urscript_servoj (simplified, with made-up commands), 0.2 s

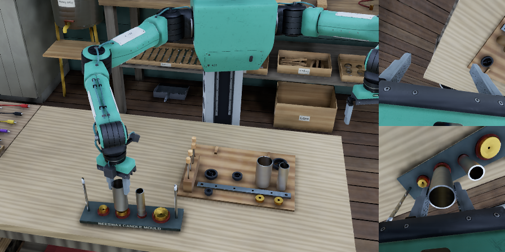R joints 91 45 -99 59 95 -83 -137, 733 -449 913, 0 0 -100, 50 87 0, 44. L joints 101 54 -92 91 97 -97 37, 622 356 1048, 0 0 -100, 0 -100 0, 110. Torso joints 601. Camera 1808 -307 1923, -81 6 -59, 8 100 -1
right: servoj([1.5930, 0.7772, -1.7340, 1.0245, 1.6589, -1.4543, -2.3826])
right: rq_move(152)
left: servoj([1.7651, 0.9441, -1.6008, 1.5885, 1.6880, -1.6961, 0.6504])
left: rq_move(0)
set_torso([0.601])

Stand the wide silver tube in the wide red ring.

right: servoj([1.5812, 0.7758, -1.7326, 1.0221, 1.6556, -1.4445, -2.3833])
right: rq_move(175)
